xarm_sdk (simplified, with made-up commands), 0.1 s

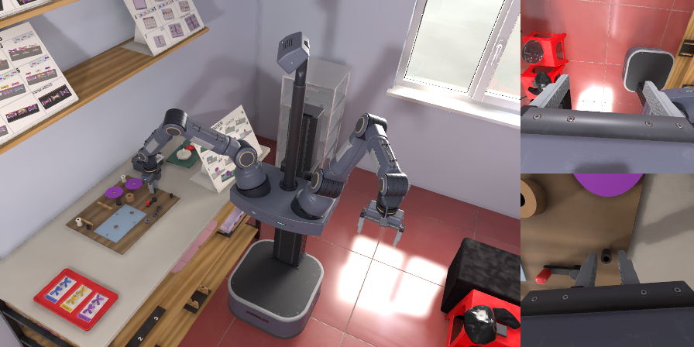R 209 -620 34, 0 0 -100, -99 -17 0, 30. L 342 463 407, 0 0 -100, 0 -100 0, 110. Base. Camera 1375 497 1441, -70 -32 -64, -45 89 4
right.set_servo_cartesian([208.6, -619.7, 33.6, 179.8, 0.1, -80.4])
right.set_gripper_position(232)
left.set_servo_cartesian([342.4, 463.2, 407.1, 180.0, 0.1, 0.0])
left.set_gripper_position(850)
base.move(0.0, 0.0, 0.0)

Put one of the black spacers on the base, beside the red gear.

right.set_servo_cartesian([208.9, -619.3, 27.2, 179.9, 0.0, -80.3])
left.set_servo_cartesian([342.3, 463.3, 407.1, 180.0, 0.2, 0.0])
base.move(0.1, 0.0, 0.0)
